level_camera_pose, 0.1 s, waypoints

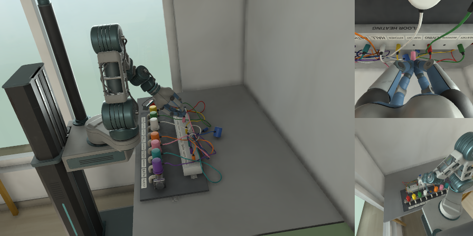R -49 656 1135, 61 79 6, 48 -43 76, 0, tips 0 -8 161, 11 0 160, 0 11 161, -11 0 161. Base. Camera 782, -5 52 85, 100 10 0
R488664534561579506548457576000t500500500i500500500m500500500r500500500 B500500500

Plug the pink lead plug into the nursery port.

R489669534560580506549458576000t500512494i486500493m500485492r517500491
